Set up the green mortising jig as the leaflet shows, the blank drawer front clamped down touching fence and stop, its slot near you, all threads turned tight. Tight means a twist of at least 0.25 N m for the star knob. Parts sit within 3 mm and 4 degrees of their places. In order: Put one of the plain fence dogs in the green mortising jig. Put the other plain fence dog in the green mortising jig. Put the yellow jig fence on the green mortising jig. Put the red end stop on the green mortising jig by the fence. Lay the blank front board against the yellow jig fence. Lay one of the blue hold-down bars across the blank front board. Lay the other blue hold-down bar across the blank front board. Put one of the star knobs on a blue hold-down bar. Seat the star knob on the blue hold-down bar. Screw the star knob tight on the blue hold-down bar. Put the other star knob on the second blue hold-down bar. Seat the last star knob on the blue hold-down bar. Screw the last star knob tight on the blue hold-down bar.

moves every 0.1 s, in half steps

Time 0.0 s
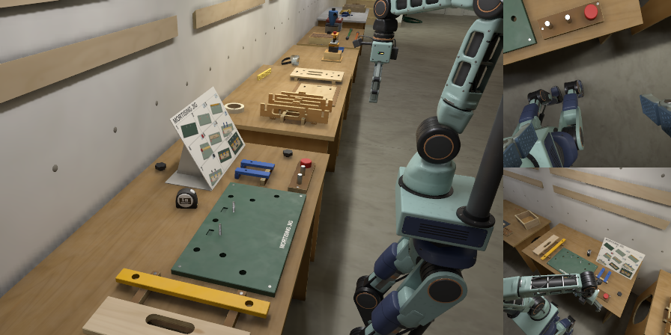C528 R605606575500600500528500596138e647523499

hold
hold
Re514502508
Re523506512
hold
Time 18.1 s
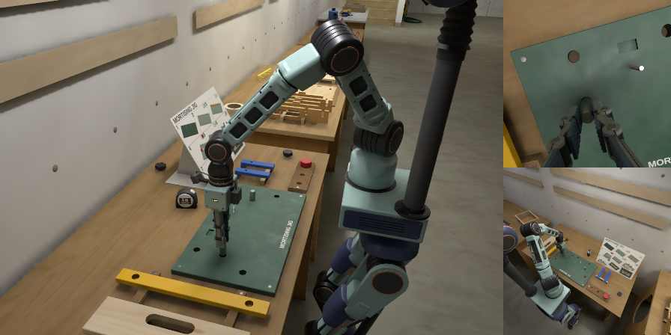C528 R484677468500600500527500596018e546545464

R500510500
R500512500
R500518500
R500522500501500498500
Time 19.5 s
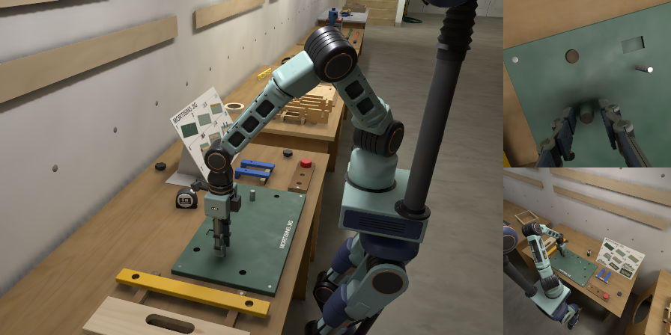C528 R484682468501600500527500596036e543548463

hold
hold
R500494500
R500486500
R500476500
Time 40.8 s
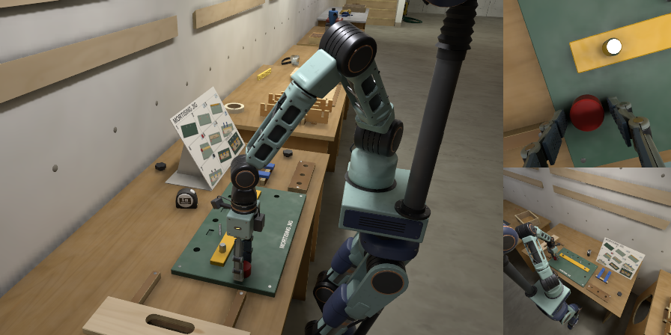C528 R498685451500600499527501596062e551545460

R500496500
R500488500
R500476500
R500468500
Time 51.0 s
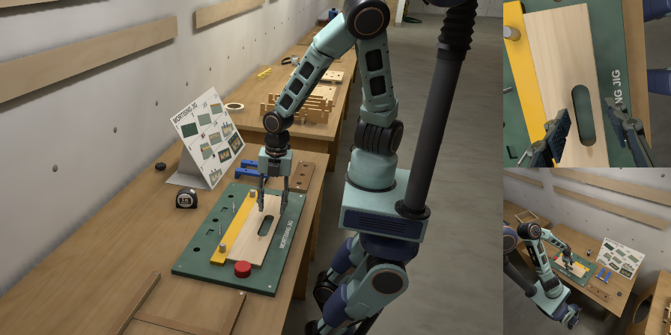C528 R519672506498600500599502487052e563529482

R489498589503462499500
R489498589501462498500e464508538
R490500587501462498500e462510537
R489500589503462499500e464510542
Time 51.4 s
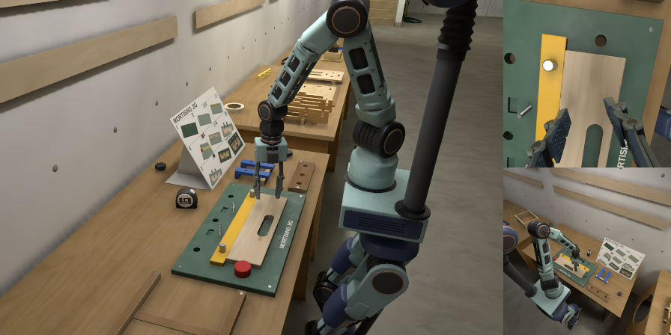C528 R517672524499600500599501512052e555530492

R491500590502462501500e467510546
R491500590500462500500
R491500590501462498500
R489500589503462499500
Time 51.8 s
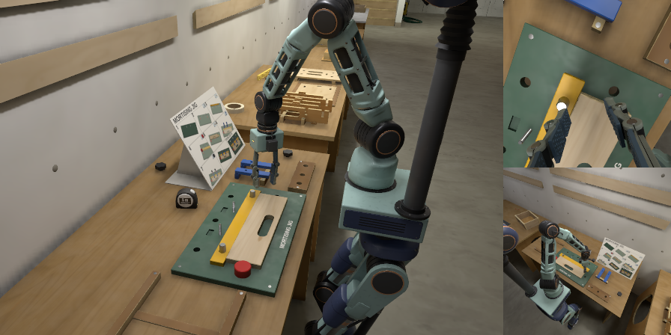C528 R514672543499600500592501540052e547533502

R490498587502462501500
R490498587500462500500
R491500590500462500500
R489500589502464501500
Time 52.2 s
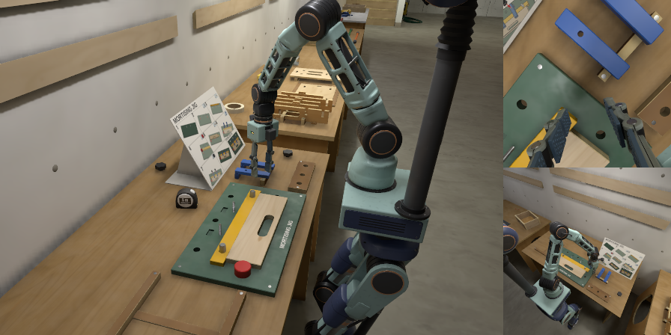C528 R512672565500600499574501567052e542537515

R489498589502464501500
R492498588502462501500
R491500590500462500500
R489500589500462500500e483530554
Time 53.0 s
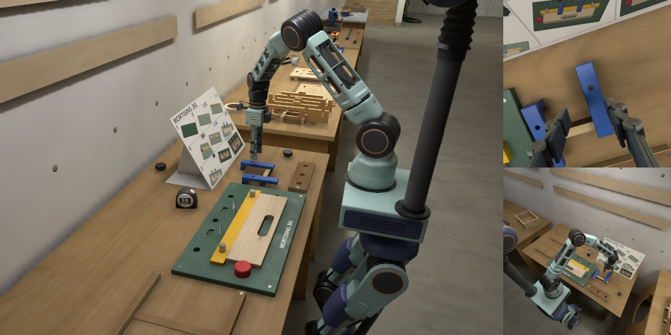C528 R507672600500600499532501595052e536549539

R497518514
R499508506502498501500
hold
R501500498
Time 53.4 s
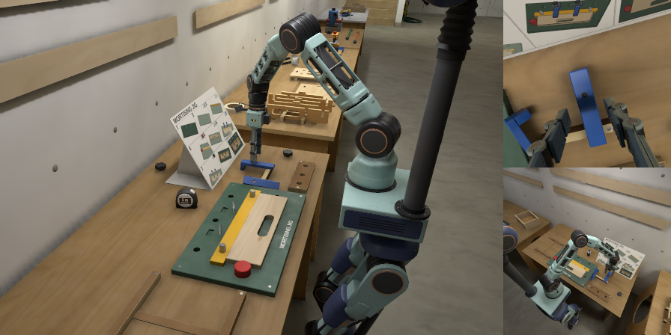C528 R507675604500600500527500596052e535550541

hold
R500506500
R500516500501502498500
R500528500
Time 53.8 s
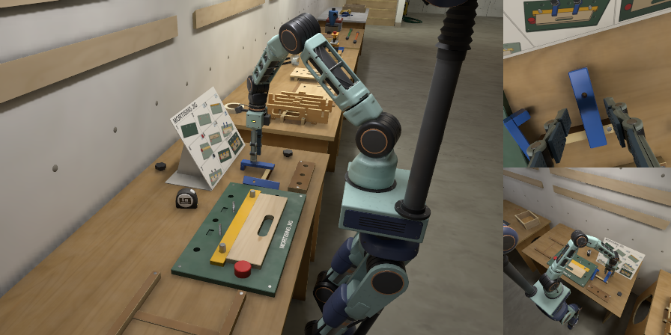C528 R507676603500600500527500596052e535551541

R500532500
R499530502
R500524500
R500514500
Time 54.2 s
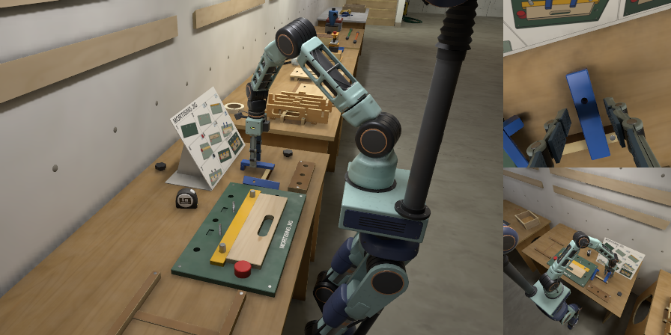C528 R507682603500600500527500596052e533554543

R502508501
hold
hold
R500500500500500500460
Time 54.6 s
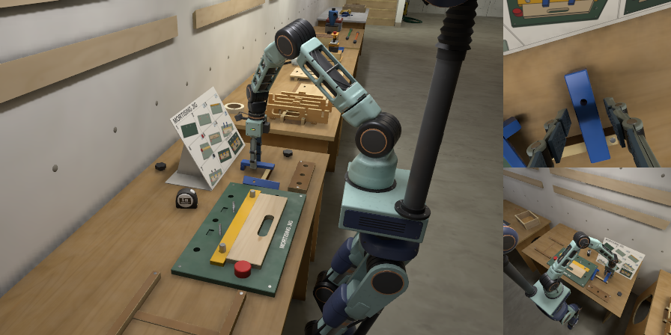C528 R507684604500600500527500596052e532555544

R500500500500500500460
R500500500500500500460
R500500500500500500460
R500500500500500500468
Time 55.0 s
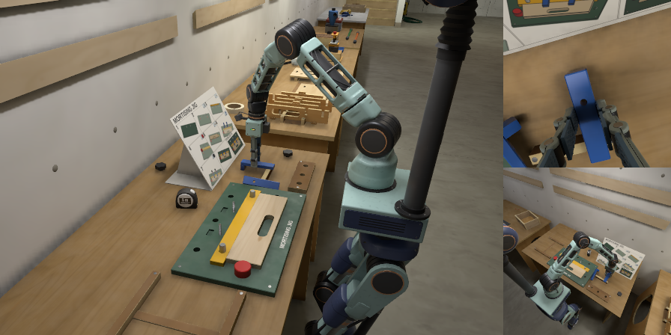C528 R507684604500600500527500596030e532555544

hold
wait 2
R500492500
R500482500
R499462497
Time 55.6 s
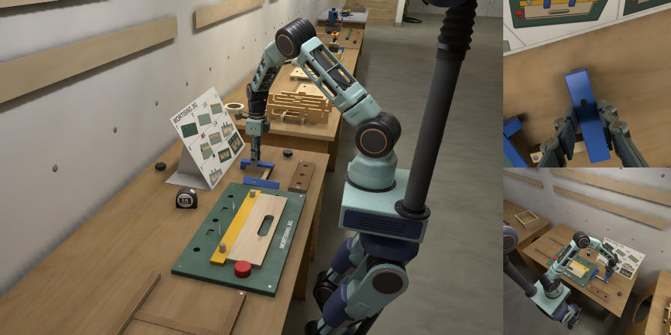C528 R507682604500600500527500596029e533554543

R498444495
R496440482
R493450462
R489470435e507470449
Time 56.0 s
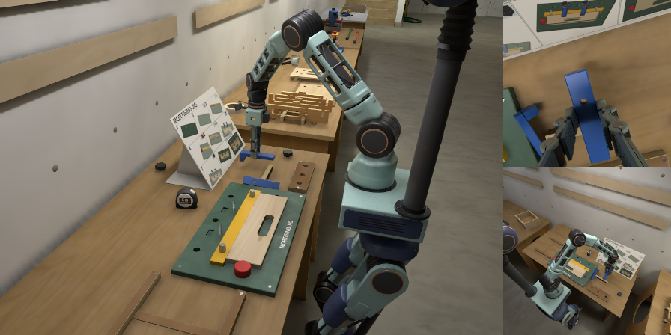C528 R506671599500600501527499596029e537547537

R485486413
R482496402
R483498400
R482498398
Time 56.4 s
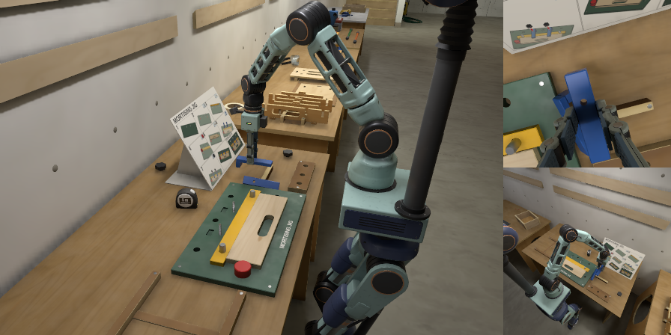C528 R503669582500600501527499596029e539541524

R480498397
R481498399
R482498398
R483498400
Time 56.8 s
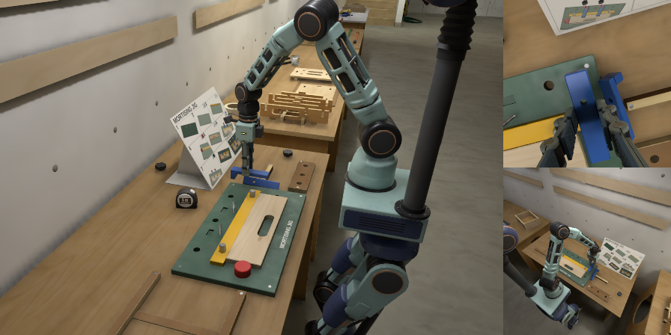C528 R499669559500600501527499596029e542536512

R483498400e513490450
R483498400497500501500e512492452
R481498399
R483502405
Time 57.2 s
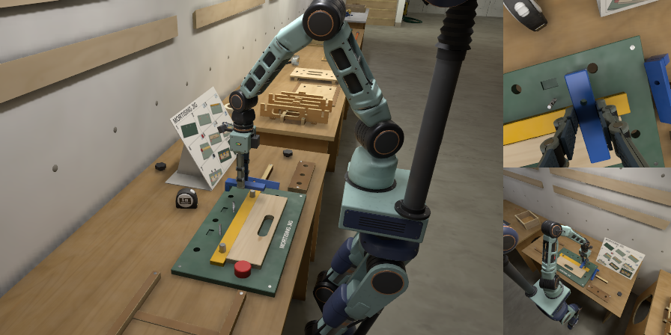C528 R496669537500600500527500596029e545534502

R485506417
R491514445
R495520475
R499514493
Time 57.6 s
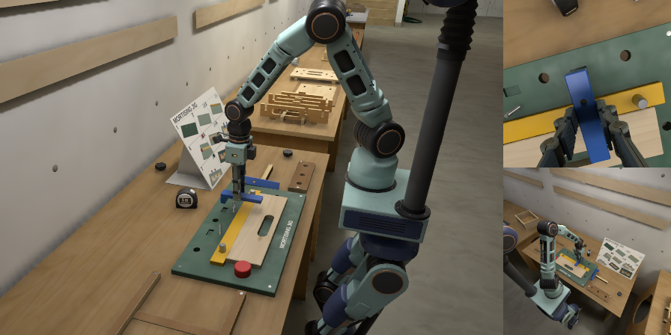C528 R493671522500600500527500596029e544535496

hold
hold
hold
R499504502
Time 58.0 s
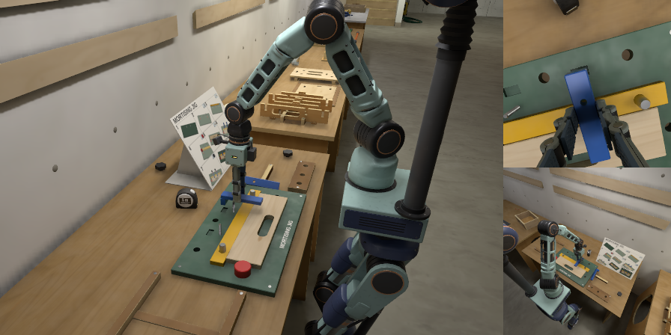C528 R493672522500600500527500596029e544535497

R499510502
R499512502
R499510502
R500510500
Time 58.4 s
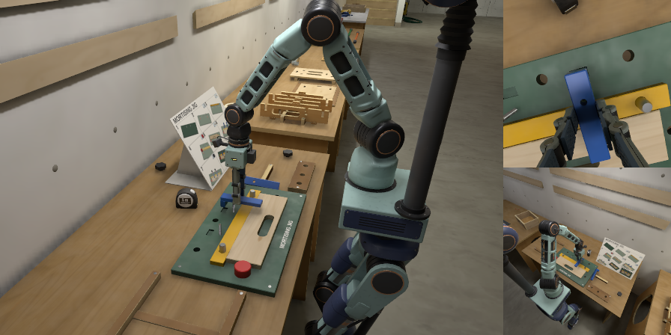C528 R493675522500600500527500596029e542536497

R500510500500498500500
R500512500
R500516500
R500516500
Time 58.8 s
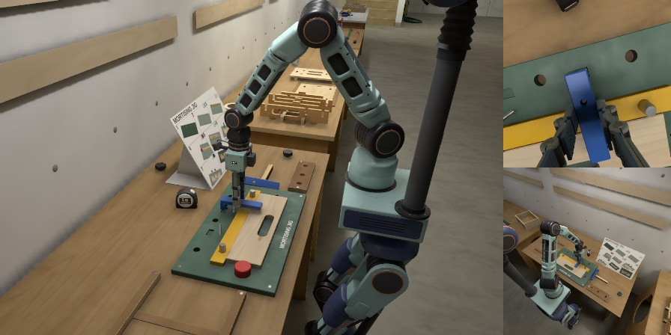C528 R493677522500600500526500596029e540538497

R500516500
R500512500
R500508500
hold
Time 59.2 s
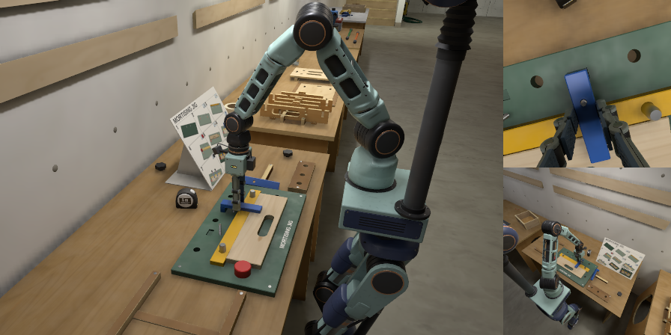C528 R493680522500600500527500596029e538539498

hold
hold
R500500500500500500516
hold
hold
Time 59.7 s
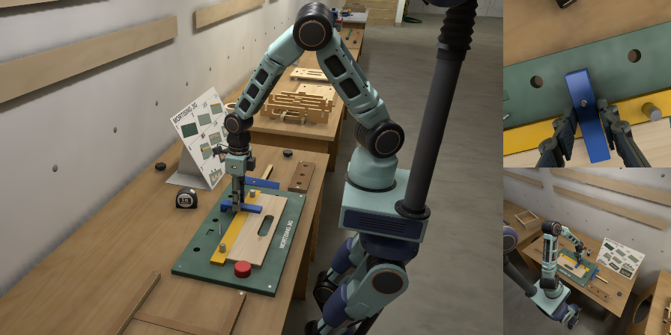C528 R493681522500600500527500596037e538539498

hold
hold
hold
R500494500
R500480500
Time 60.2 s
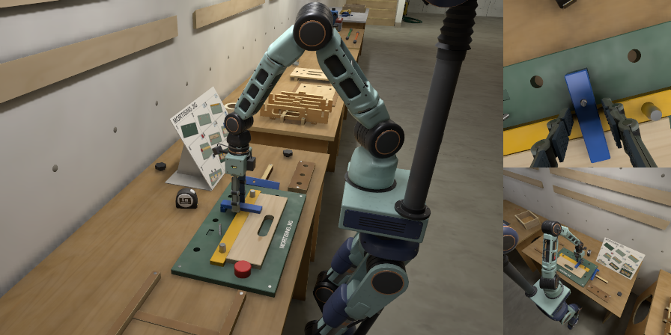C528 R493681522500600500527500596046e538539498

R501464503500500500507
R502452508
R505454525
R508468549
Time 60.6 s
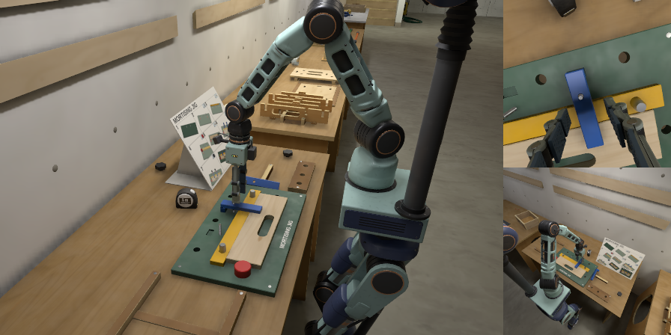C528 R493672523500600500526500596053e544535498

R511484574
R511496590e489506533
R515502596
R515504599
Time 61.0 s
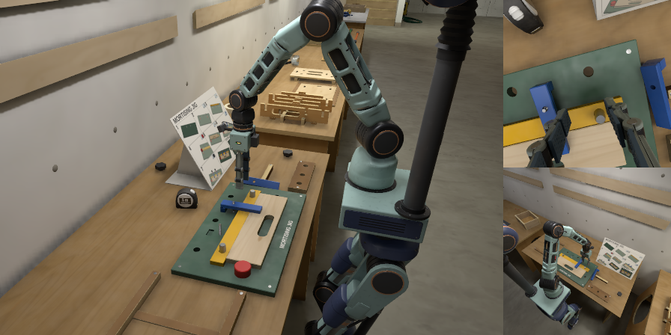C528 R496669543500600499526501596053e543535506

R515504601
R515504601
R514504598
R515504601
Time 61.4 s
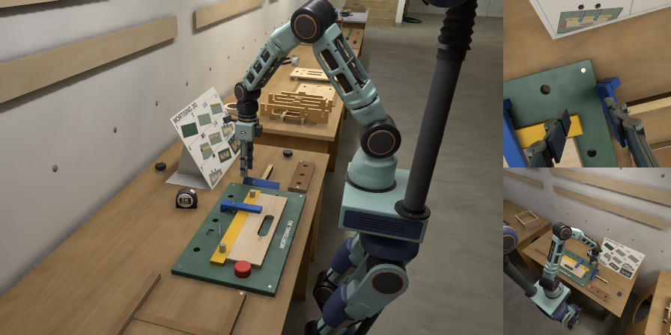C528 R499670565500600499527501596053e540539517

R515506596
R513510586
R510516566e481524535
R506520540
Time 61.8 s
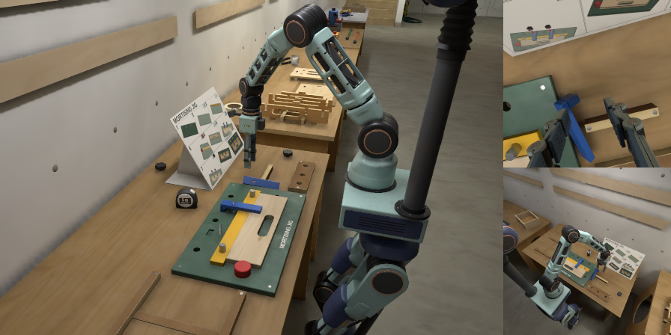C528 R502672583500600499527501596053e536544528

R501518514
hold
hold
hold
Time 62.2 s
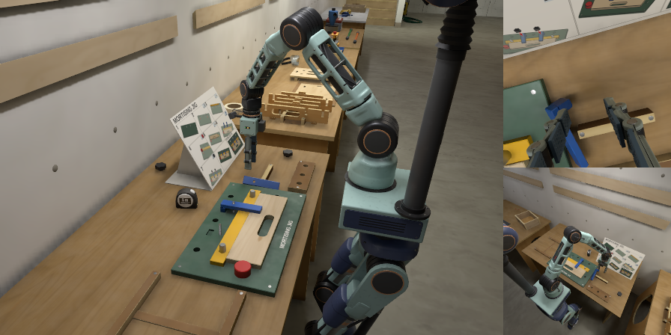C528 R502675585500600500527500596053e535546530

R500500500
hold
R502498492504498502500
R505496482506496506500
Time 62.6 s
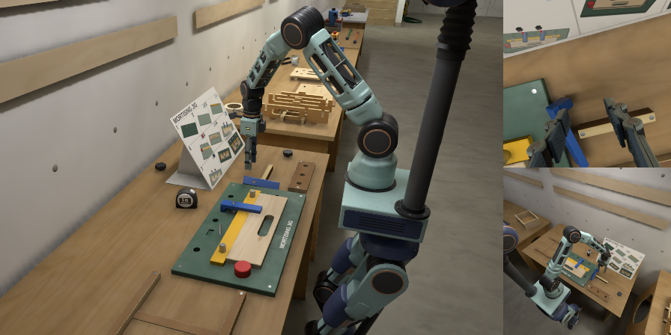C528 R502675585500600501526500597053e535545529

R511494467512494511500
R514496457518492514500
R512508456516492513500
R508524464513494509500
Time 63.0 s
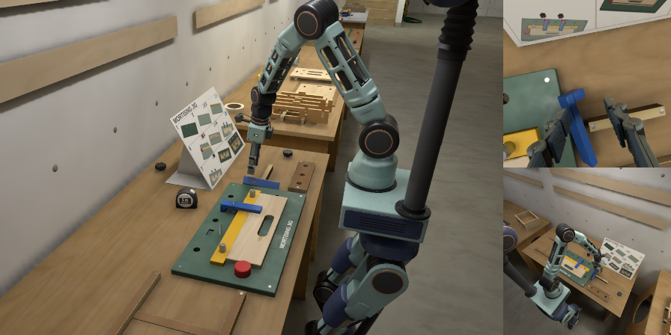C528 R505675576490599511521491597053e543538523

R506536480
R504536493502498501500
R503522504
R502504508
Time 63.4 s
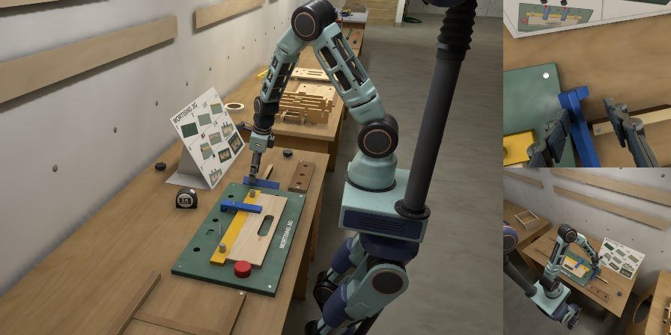C528 R506681574488598514520488597053e542539525

R502496510
R504496514
R504496514
R504496514
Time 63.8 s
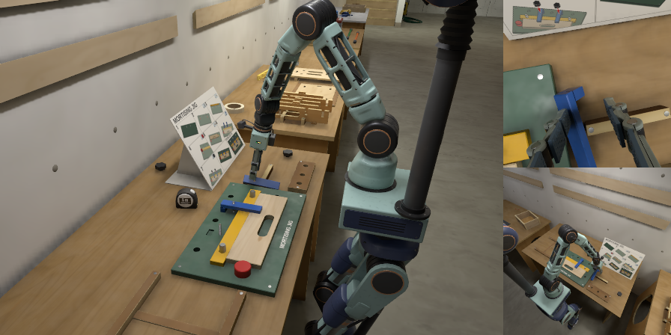C528 R506680577488598514520489597053e542539526

R503496511
R502498508
R500498504
R500498500
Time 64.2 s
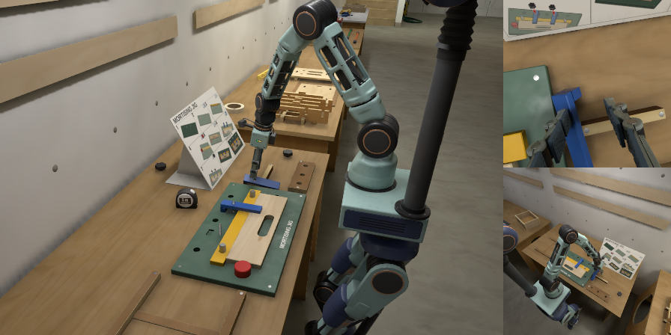C528 R507680578488598514520489597053e543539527

R499496497
R498496495
R497496485
R494494472
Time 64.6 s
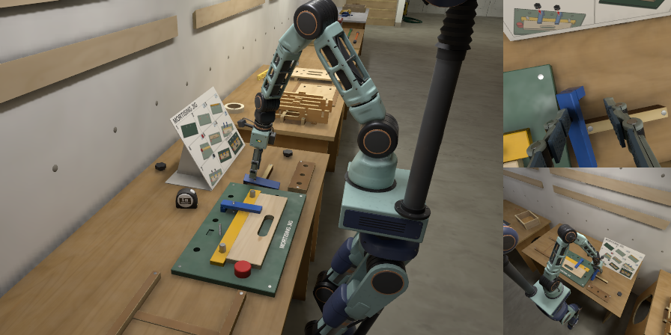C528 R506679577488598514520489597053e543538526

R494494469
R494496472
R497498485
hold
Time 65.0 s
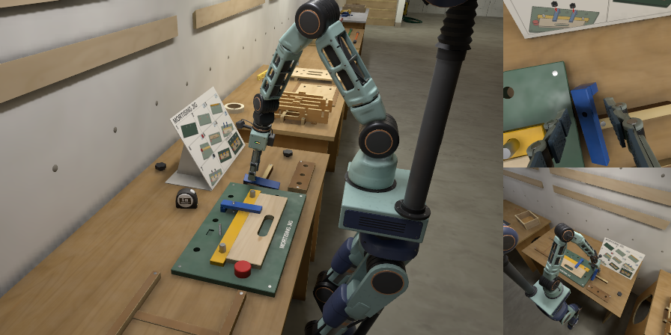C528 R505678571488598514520488597053e543537522

hold
R497508501502500501493
R496516498502502501500
R498522499
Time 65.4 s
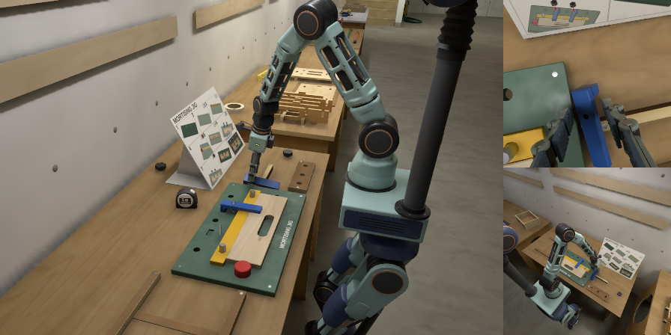C528 R505680571487598515521488597046e542538522

R500522500
R500518500
R500514500
R500508500
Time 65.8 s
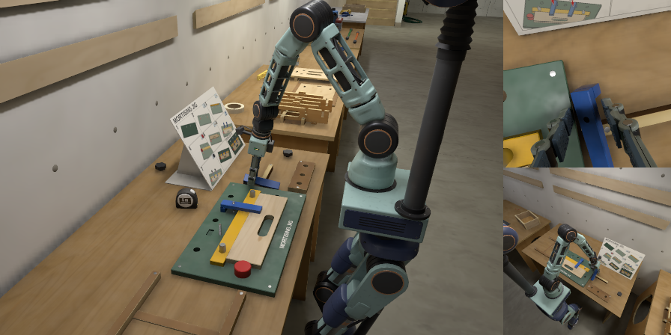C528 R505684571488598515521488597046e540540525

R500504500
hold
hold
R500500500502500501460
